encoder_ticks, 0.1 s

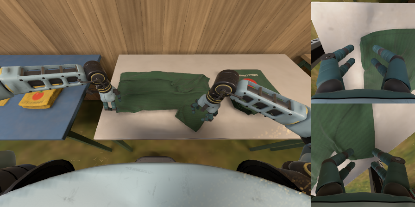R joints 45 65 -54 131 -107 96 16, 359 -229 99, 0 0 -100, -73 -68 0, 39, tips 19 -28 131, 19 27 131, -19 27 131, -19 -28 131. L joints 104 57 -118 117 -91 72 59, 417 220 90, 0 0 -100, 100 1 0, 40, tips 18 28 131, 19 -28 131, -19 -28 131, -19 28 131. Torso joints 689. Base. Head 0 58. Camera 122 0 574, 53 0 -85, 0 -100 0
2564,2793,1429,3542,830,3145,2231,39,19,-28,131,19,27,131,-19,27,131,-19,-28,131,3232,2695,703,3379,1017,2864,2717,40,18,28,131,19,-28,131,-19,-28,131,-19,28,131,689,0,0,2048,2049,2708

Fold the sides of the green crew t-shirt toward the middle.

2544,2786,1426,3549,809,3139,2367,40,19,-28,131,19,28,131,-19,28,131,-19,-28,130,3221,2690,699,3373,1008,2854,2719,40,18,28,131,19,-29,131,-19,-29,131,-19,29,131,689,0,0,2048,2048,2707
